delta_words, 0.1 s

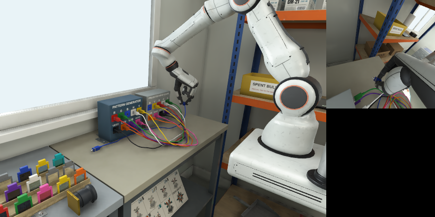R 127 295 1087, -2 99 16, 100 2 -1, 0, tips 21 54 176, 22 82 178, 9 64 89, -15 61 79, -31 60 72. Base. Camera 427, 2 30 95, 100 -6 0

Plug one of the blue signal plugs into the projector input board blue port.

R left 15 up 7 near 24 ccw 9t503523491i504476490m500500500r500500500l501500500 B500500500
